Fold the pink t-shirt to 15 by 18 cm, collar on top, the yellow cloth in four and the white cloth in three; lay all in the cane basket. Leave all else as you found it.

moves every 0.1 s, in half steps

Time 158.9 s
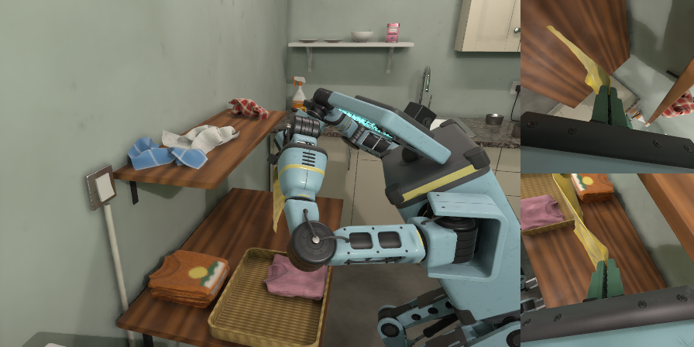C522 R524602561443572460420463548003e598610626 L512602514476570567455431556002e525614419

Le510450457
Re502496501 Le513446464
Re504494501 Le516448467
Le518446468
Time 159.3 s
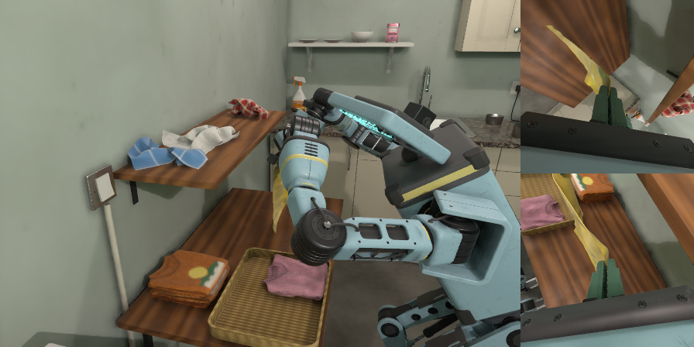C522 R524602561443572460420463548003e598609626 L512602515476570567455431556002e528602411

Le518450474
Le519452478
hold
hold
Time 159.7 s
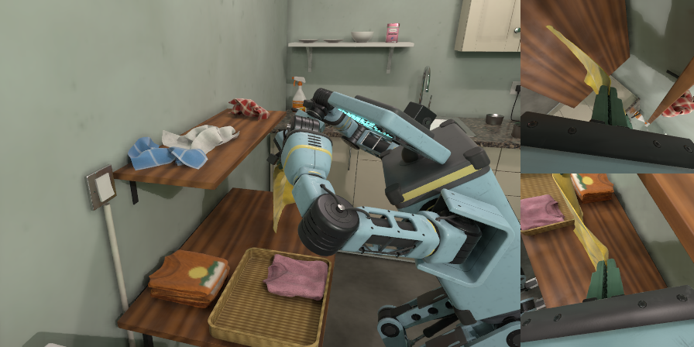C522 R524602561443572460420463548003e598609626 L512602515476570567455431556002e531593407

Le503494497
R500500500
hold
hold
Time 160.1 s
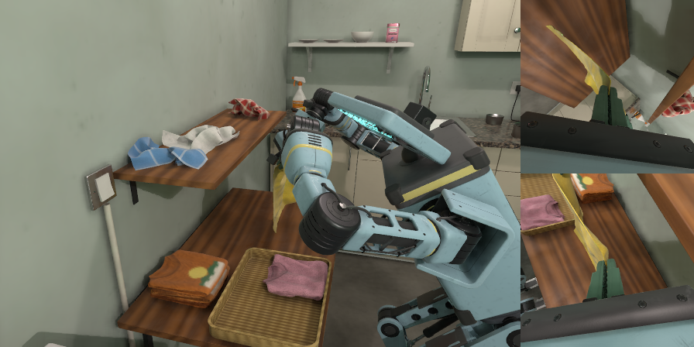C522 R524602561443572460420463548003e598610626 L512602514476570567455431556002e532592406

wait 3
R506500500499500498500 L506502500499498498500
R513500500499498496500 L513502500500498494500
R523502500500496494500 L523502498499498489500
R533504501498494491500 L532502499496498484500
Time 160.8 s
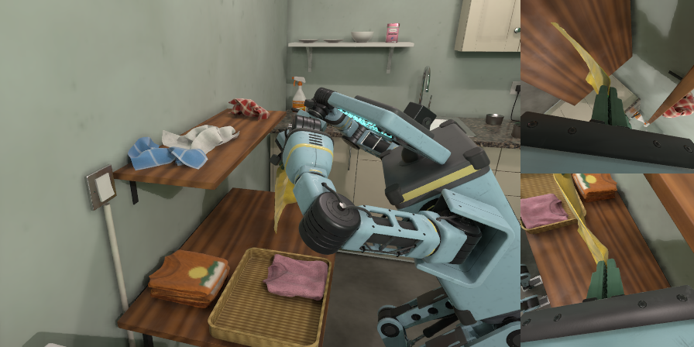C522 R526602561446573459419466547003e599609627 L515603514479571567451433556002e532592407

R541506502497492489500 L540504499495498480500
R546506501497490489500 L546506499497496476500
R547508497498490487500 L549508497497496476500
R547510497498490487500 L547508497497496476500
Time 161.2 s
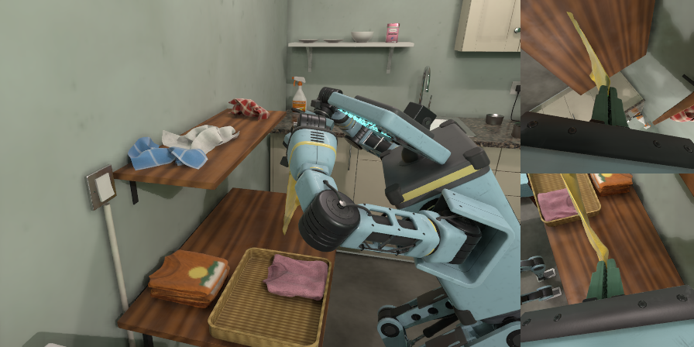C522 R536604561455576454413474542003e603610629 L524604514489576564439444556002e532591408

R547510497498490487500e522498511 L547512497495496476500
R547512497498490487500 L545514496495496476500
R545516496498490487500 L545516496495496476500
R543520496498490487500 L543520494494494477500
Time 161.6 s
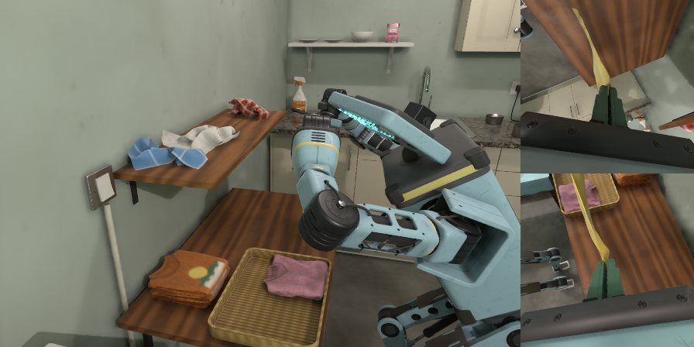C522 R546606560466579449408483536003e607611631 L534607513501579561428458556002e531592408

R538520497498492487500 L539520495495496480500e501500496
R534518497497492489500 L533518495497496482500
R524514497498494493500 L524512497498498487500
R513508498499496496500 L515508498498498491500
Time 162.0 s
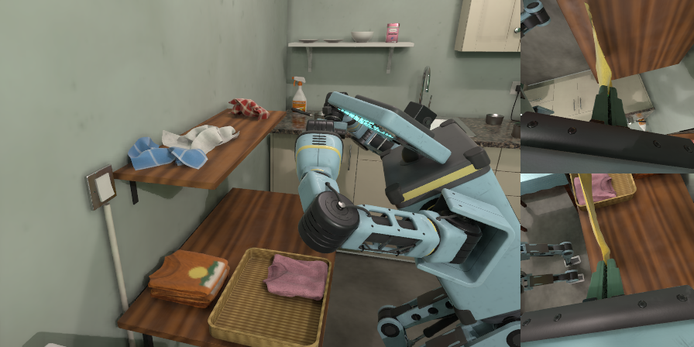C522 R553610559474580446405491531003e611613632 L542610512510580559422469555002e531592408

R504504499
hold
R500500500
hold
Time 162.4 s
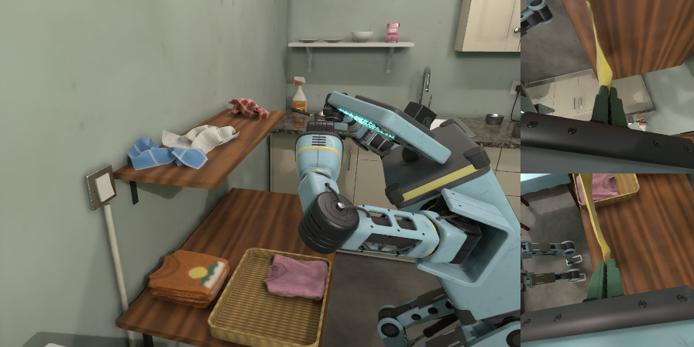C522 R554611559476581446405492530003e611613632 L542611512510580559421471554002e531593408

hold
L500500500
hold
hold
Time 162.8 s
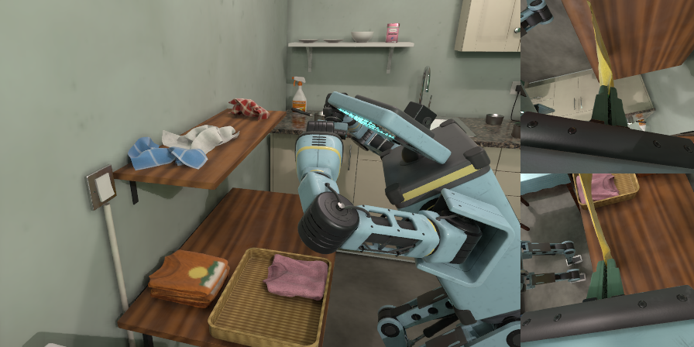C522 R554611559476580446405492530003e611613632 L542611512510580559421471554002e531593408

R500504500 L498504499
R496510501 L496510501
R491518502499498498500 L491518504499500498500
R486524504 L486526504499500496500
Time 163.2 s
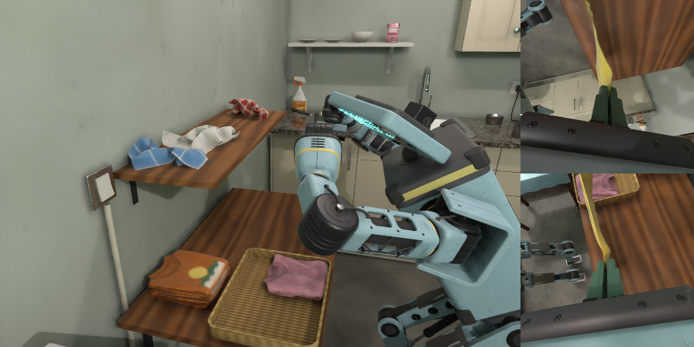C522 R553613559476580445405492530003e611614632 L541613512511580558421471554002e531594408

R480528505499498498500 L480530505
R476528505 L474528505
R471524508502500501500 L469524506501500502500
R464520508503502503500 L466522509501498504500
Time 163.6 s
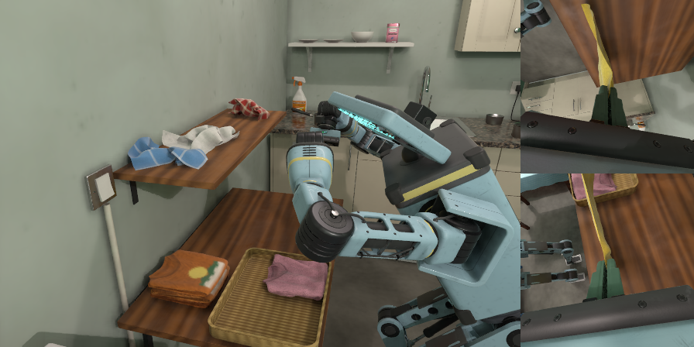C522 R548619560478581445405493529003e609617632 L536619514512580559421472554002e530598408

R460518507503504505500 L462518510500496506500
R460518509 L459518511502498507500
R460516509501504502500 L460518509502498507500
R462518510503504505500 L462518510502498507500
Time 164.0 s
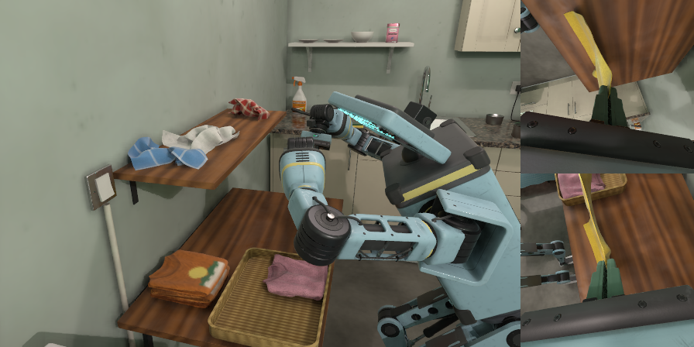C522 R539623562474581447406491532003e606619630 L527623516507580560421468553002e529601409

R464520508503504505500 L464520508501498504500
R467524507501502504500e496504499 L466524509501498504500e495504503
R467526507501502504500e498504499 L469526508501498504500e496506501
R469524508503504505500e493510496 L469526508503498505500
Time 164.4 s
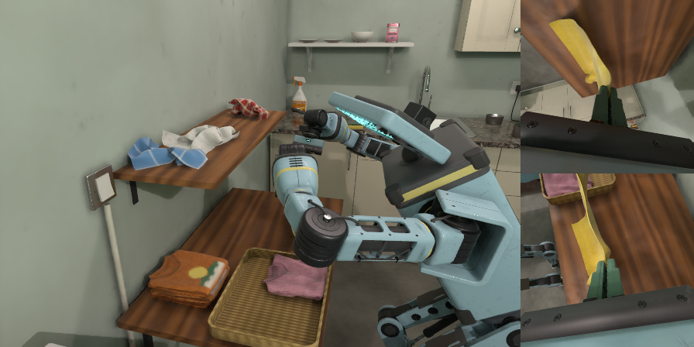C522 R532628564471581449407487533003e605620630 L520628518503580560422464551002e528603411

R471526508e493512496 L469528508
R471528508501502502500 L471530506501498502500
R471530506501504504500 L471530506501498504500
R471532506503504505500 L473530507501498504500
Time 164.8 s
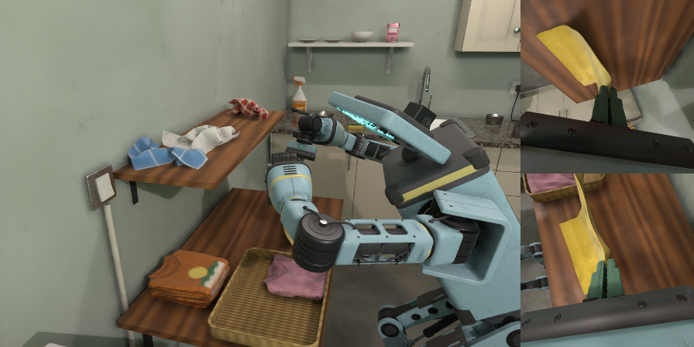C522 R525634566467581451408484535003e603623629 L513634519501579561422462550002e527607412

R473534507 L473532507501498504500
R474534505501502504500 L475534507501498504500
R477530506 L477534506
R482526505501502502500 L480526505501498502500
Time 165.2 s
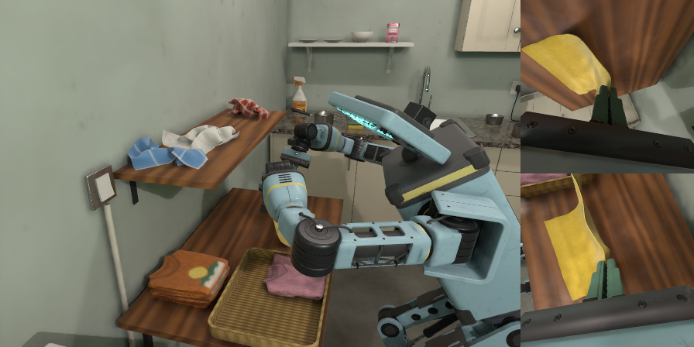C522 R520641567465580452409481536003e602626628 L508642521498579561423460549002e527611413

R487520502501502502500 L487518502
R491512502 L493512502501500502500
L498506501
R500502500500502500500
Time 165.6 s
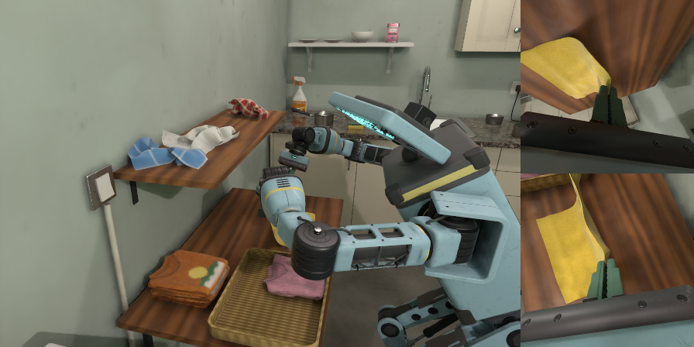C522 R518644568463580453409480537003e602628627 L506645521497578562423458549002e526613413

hold
hold
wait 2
R502502501 L502502499
R506504500501500502500 L509504496
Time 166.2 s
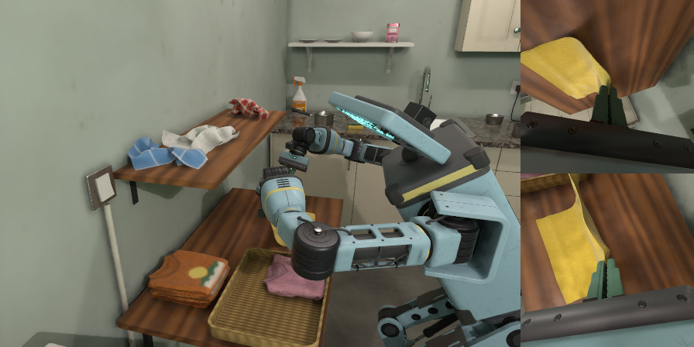C522 R518645568463580453410480538003e602628627 L506645521497578562423458549002e526613413

R513508498503502505500 L518508495501500502500
R520512497502502507500 L527512493503500505500
R524516497504502507500 L533516493502500507500e505496483
R528520496504504507500 L536518492500500506500
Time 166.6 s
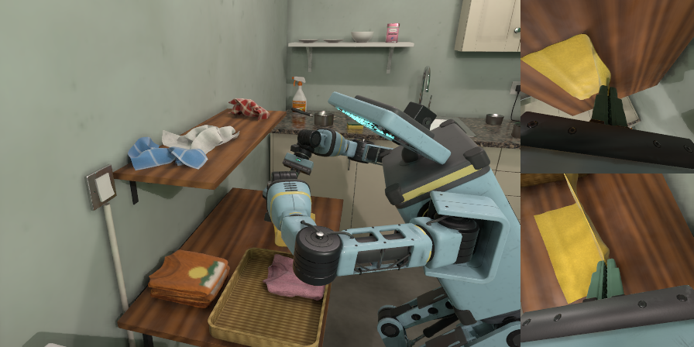C522 R522647567459580456411475538003e607629629 L511647520494577563425455548002e527613410

R529522494504504507500 L538520492500500506500
R528522496502502507500 L536524492501500504500
R528524496502500507500 L534524491501498504500
R529526494503500505500 L533526493501498504500
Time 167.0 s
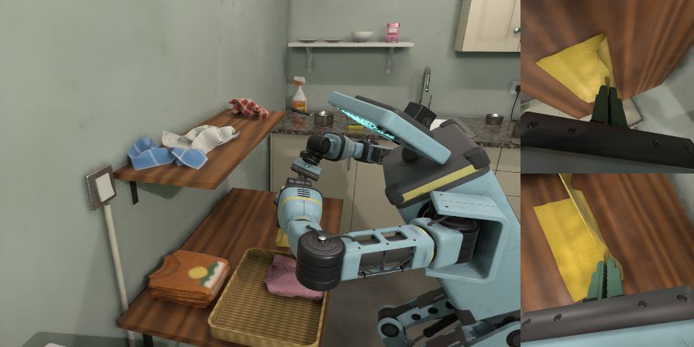C522 R528652566454578458413469539003e614630632 L519652518490577563426451547002e528614406

R529528494503502505500 L533528493500500506500
R528530496 L533528493500500506500
R528530496501500504500 L531530492501498504500
R526530495503500505500 L529530492501498504500
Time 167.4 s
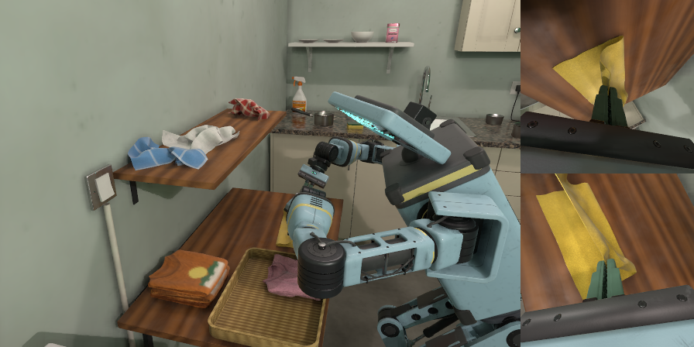C522 R534659565451577460415466539003e621631634 L526658516486576564428448546002e529618405

R524532495503502505500 L529530494501498504500
R524534497503502503500 L527532493501498504500e502514501
R524536497504500501500e522498504 L526532495501498504500e501518498
R522536496504500501500 L524532495501498504500e504536501
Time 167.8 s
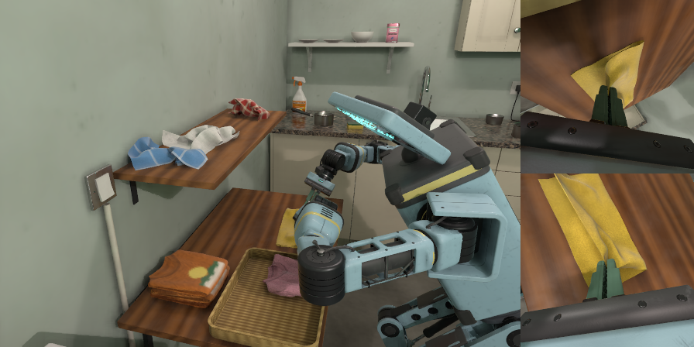C522 R540666564449577462416463539003e626632634 L532665515483575564429445545002e529622404

R518532497503500503500 L522530496499498504500e504548499
R515530498503500503500 L518526497e508552502
R513522500 L511518497501500502500e510542501
R506514500 L507512498501500502500e507528498
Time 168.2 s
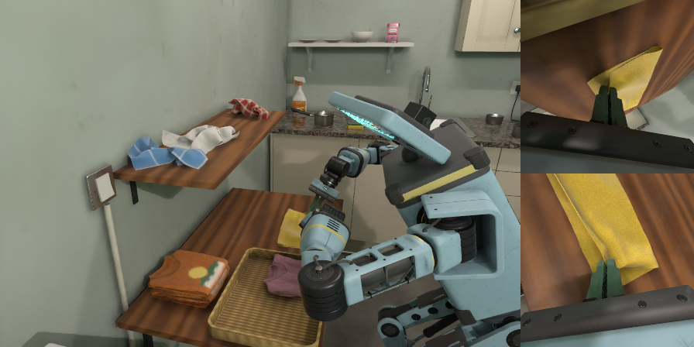C522 R543672563447577464416461538003e629632635 L536671514480574564430444544002e531632404

R502506501 L502506499e504516501
Le501506502
hold
hold
hold
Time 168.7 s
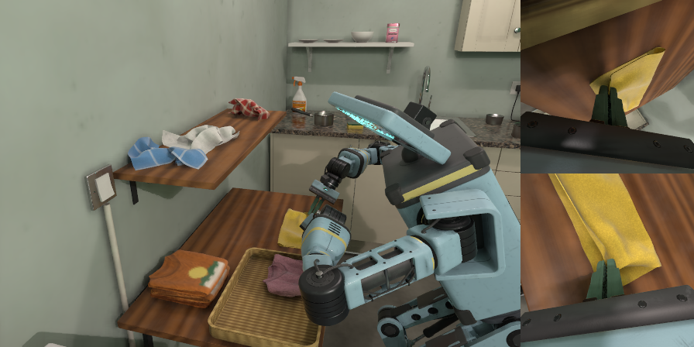C522 R544673563447577464416461538003e629632635 L536672514480574564430443544002e531634404

R500498500500500500514
R500496500500500500511
R500494500
hold
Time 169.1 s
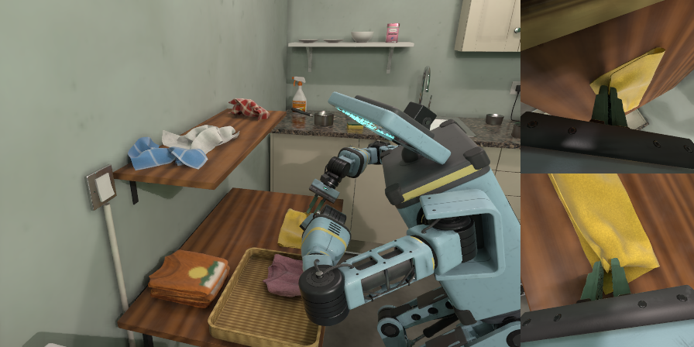C522 R544672563447577464416461538014e629632635 L536672514480574564430443544002e531634404

R502498501
R503500503
R505500506
R508500507
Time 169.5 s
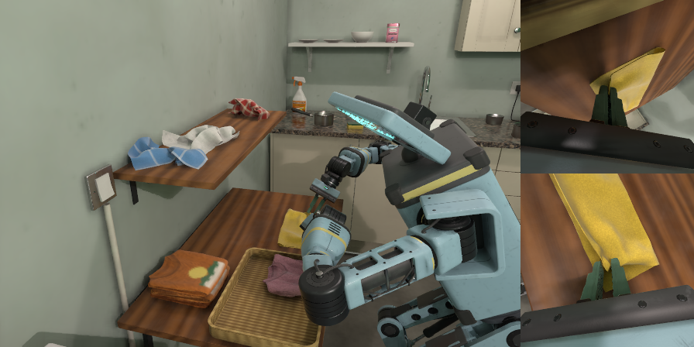C522 R545672564447577464416461538014e630632635 L536672514480574564430443544002e531634404

R512500510
R513500512
R515500513
R515500513
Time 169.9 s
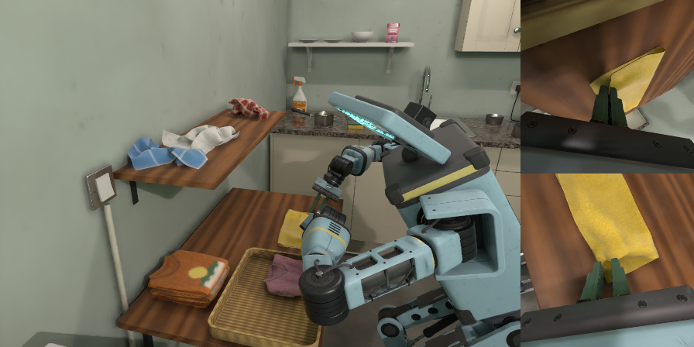C522 R548672566447577464416461538014e635629636 L536672514480574564430443544002e531634404

R517500513
R516498515
R518490518
R519482522
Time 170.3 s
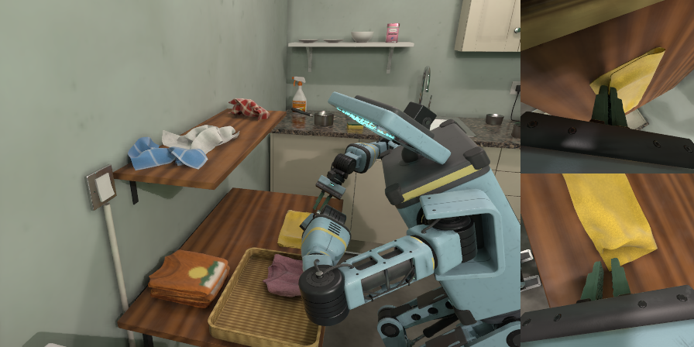C522 R552670570447577464416461538014e641625636 L536672514480574564430443544002e531634404

R517470528
R516458530
R514456525
R509462519
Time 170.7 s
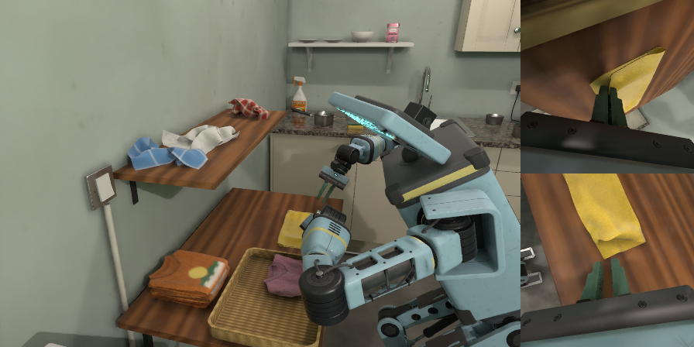C522 R555662576447577464416460538014e649618636 L536672514480574564430443544002e531634404

R503476511
R501488504
hold
hold
hold
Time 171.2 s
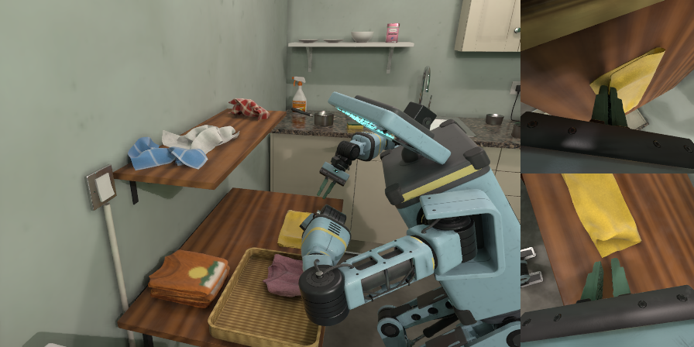C522 R555659577447577464416461538014e650617636 L536672514480574564430443544002e531634404

L500500500500500500514
L500498500500500500512e502510501
hold
hold
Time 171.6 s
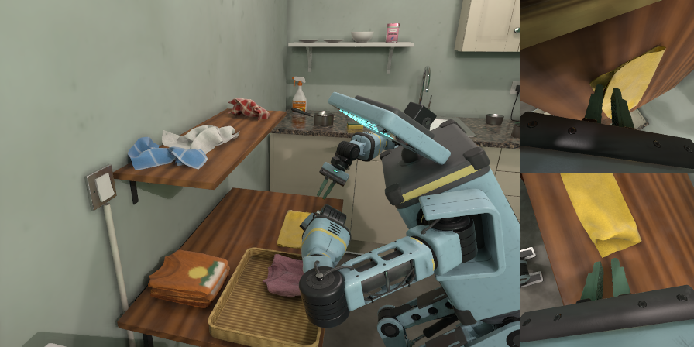C522 R555659577447577464416461538014e650617636 L536671514480574564430444544014e531635404

hold
hold
L502500499e502508499
L506498495e505514497
L509496490
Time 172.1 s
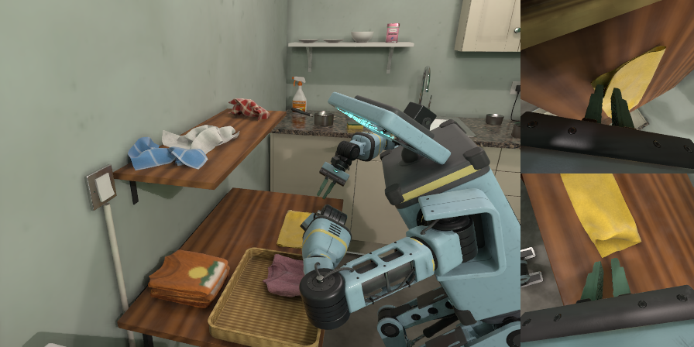C522 R555659577447577464416461538014e650617636 L537671514480574564430444544014e532637404

L510494488
L512492487
L512488487
L510482486
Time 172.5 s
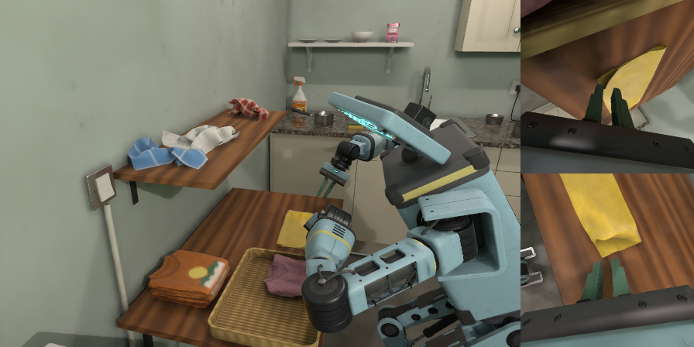C522 R555659577447577464416461538014e650617636 L539669511480574564430443544014e533636401

L508480488
L505478491
L504476495
L501484496
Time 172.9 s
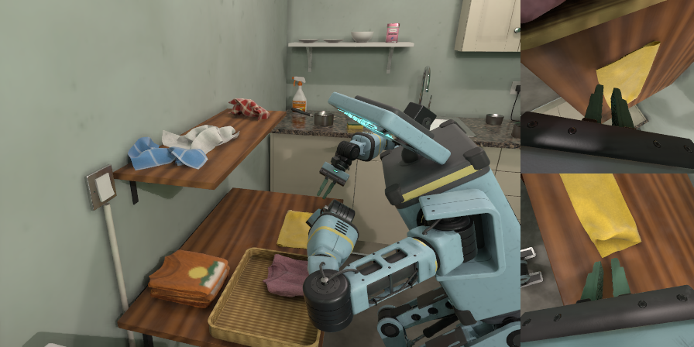C522 R555659577447577464416461538014e650617636 L541664509480574564430443544014e533634400

hold
hold
hold
L499500502498502501526
L497500503496506501500
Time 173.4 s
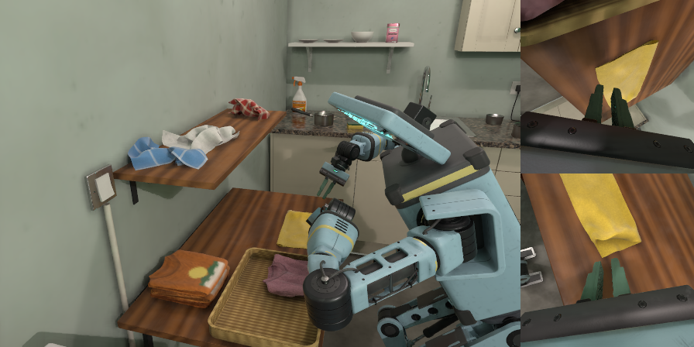C522 R555659577447577464416461538014e650617636 L540664509480575563431444545014e532633400

L494500505493510502500
L493500504491516504500
L493500504486520504500
L490498505484522504500e489470518
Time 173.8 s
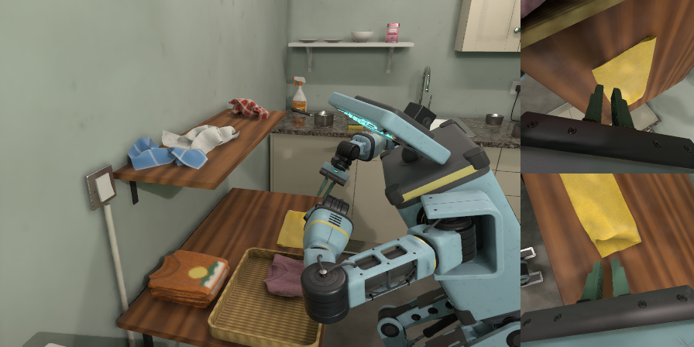C522 R555659577447577464416461538014e650617636 L539664510485579560438446556014e531630402

L490498505484524504500e489470518
L488500505484524504500e489474522
L488500505484524504500
L488498505484524506500
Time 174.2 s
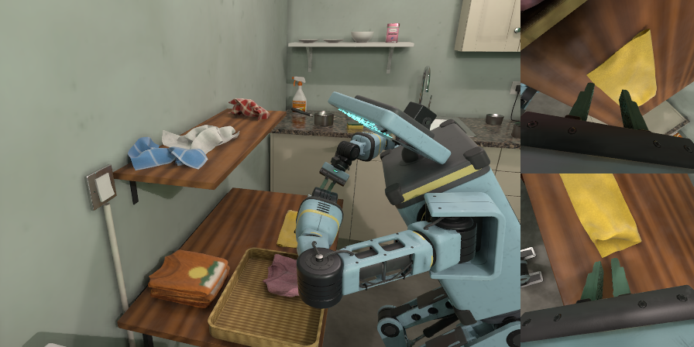C522 R555659577447577464416461538014e650617636 L537663511493585552451452573040e529624407

L491500504484522506500
L489500503484522504500
L488500505484524504500
L488498505484524506500
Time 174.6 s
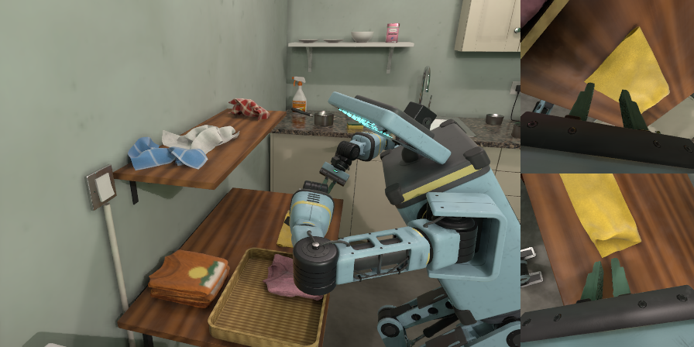C522 R555659577447577464416461538014e650617636 L534663512498591542467460585040e527621413

L488498505484524506500
L488498505484522504500
L489498503484522504500
L487498502484524504500
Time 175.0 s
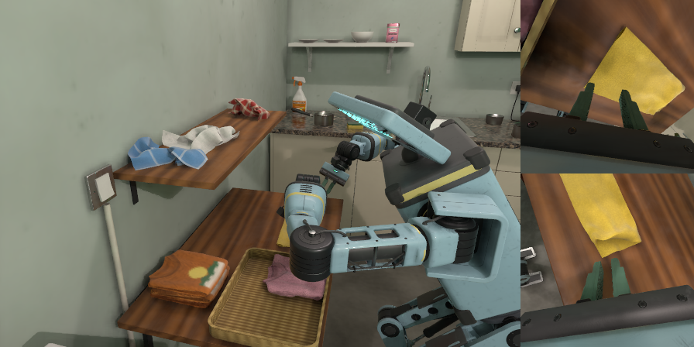C522 R555659577447577464416461538014e650617636 L532663513501595531484470594040e525617419

L487498502484524506500
L486498504484524506500
L488500505484522504500e497478530
L486500504486522504500e499478533
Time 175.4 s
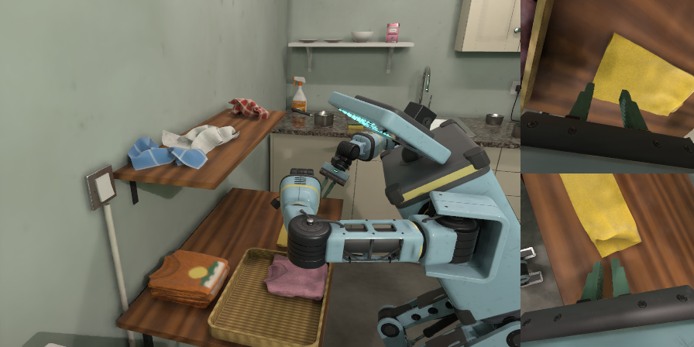C522 R555659577447577464416461538014e650617636 L529663513503598519502481598040e525614427

L487498502486522504500e499484531
L489498501488518505500e499494525
L493498502491512504500e499498516
L495498503495508503500
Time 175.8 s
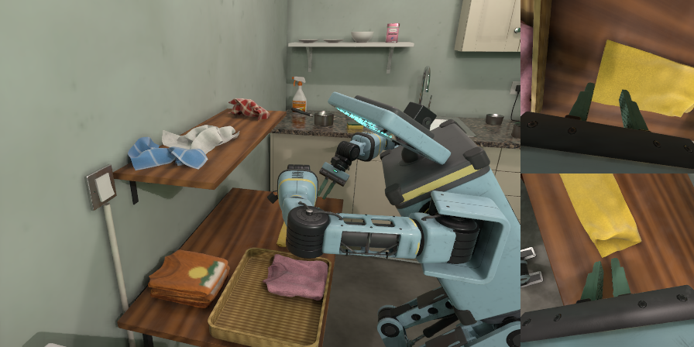C522 R555659577447577464416461538014e650617636 L527662514502600509516490598040e525612432

hold
hold
hold
L500506500
L498514499
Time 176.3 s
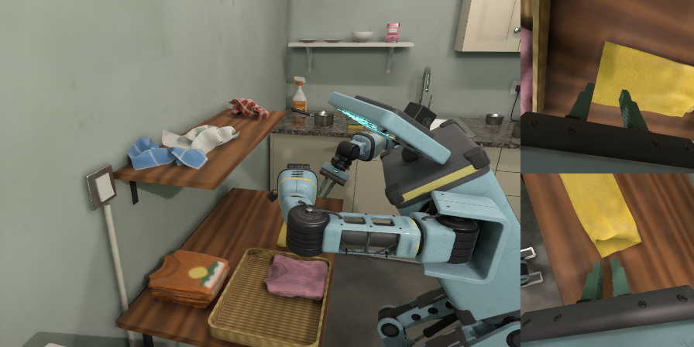C522 R555659577447577464416461538014e650617636 L526663514501600509518491598040e525612433

L496524499
L494530498
L496532499499500498500
L496532501
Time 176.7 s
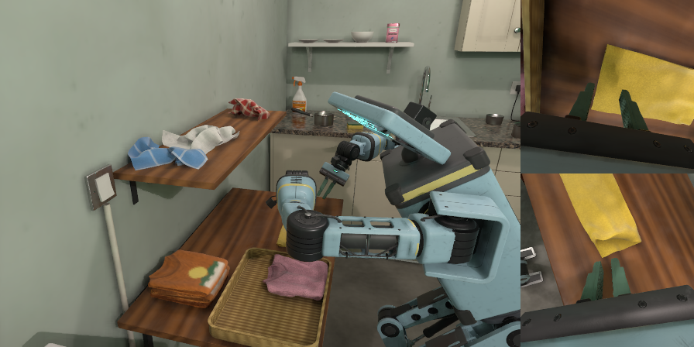C522 R555659577447577464416461538014e650617636 L525669514502600508518492598040e524615432

L496524501
L498516499
L498508499
hold
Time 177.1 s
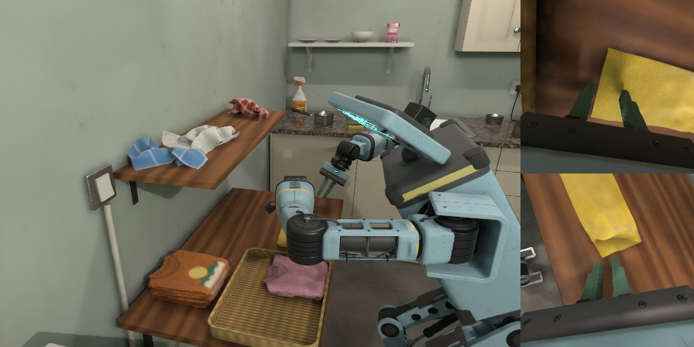C522 R555659577447577464416461538014e650617636 L525672514502600508518492598040e524618433

L500500500
hold
hold
L500504500
L500508500502500501500
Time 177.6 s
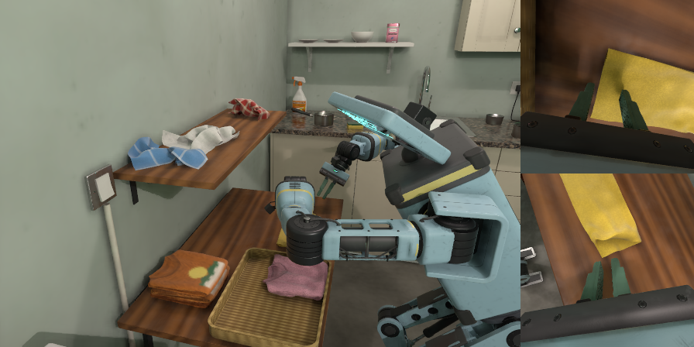C522 R555659577447577464416461538014e650617636 L525673514502600508518492598040e524618433

L500510500e500498500
L500510500
L499510502
L499510502
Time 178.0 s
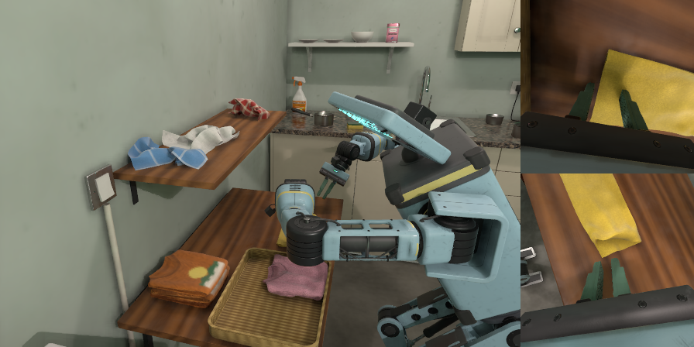C522 R555659577447577464416461538014e650617636 L525675514502600509518491598040e525618432

L500504500499500502500
L500500500500500500500
hold
hold
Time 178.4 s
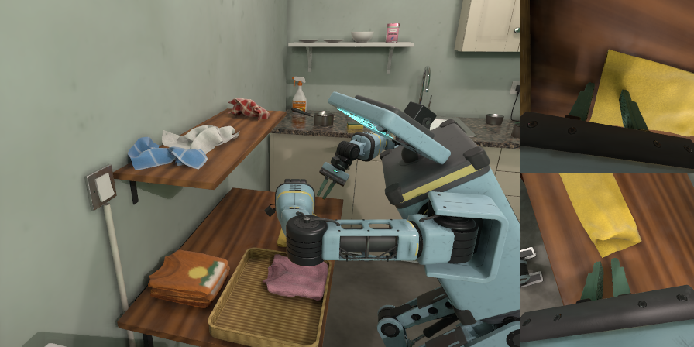C522 R555659577447577464416461538014e650617636 L525675514502600509518491598040e524618433

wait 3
L500502500
L500504500500500500493
L499504502
L500504506500500500493
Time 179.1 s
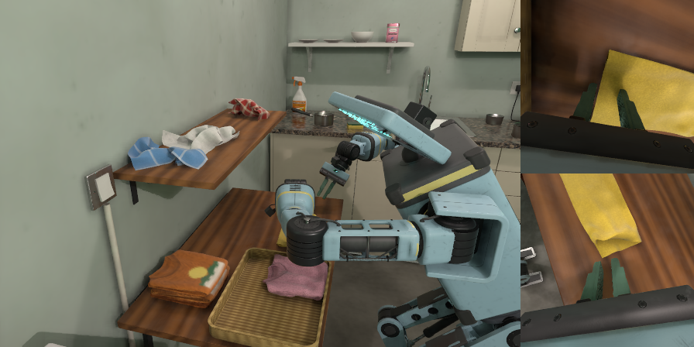C522 R555659577447577464416461538014e650617636 L525675514502600508517491598033e525618432

L502504509
L502504507502500501490
L502504507502500501490
L502502507500500500493
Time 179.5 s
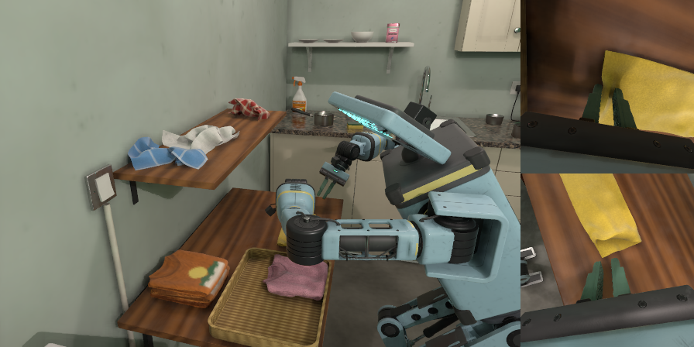C522 R555659577447577464416461538014e650617636 L525675515501600509517491598018e525618434

L502502509
L500502506501500498496
L501502504
L501502504
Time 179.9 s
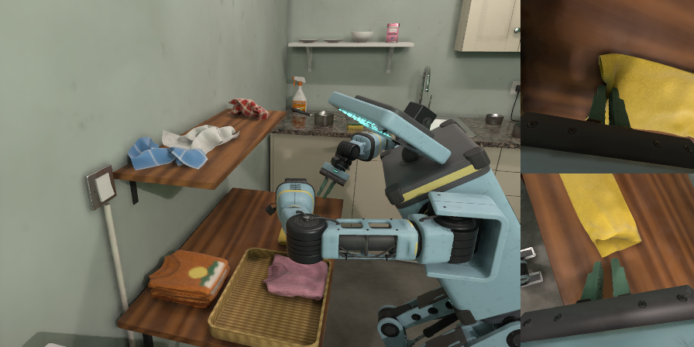C522 R555659577447577464416461538014e650617636 L525675516502600509517491598007e525618435

L500502506
L500502506
hold
hold
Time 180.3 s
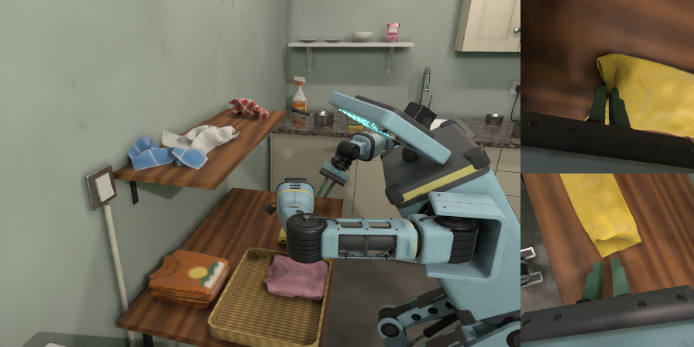C522 R555659577447577464416461538014e650617636 L525675517502600509517491598007e525619436

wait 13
L501498502
L501492504502502501500
L502486507504502501500
L502478509504500499500
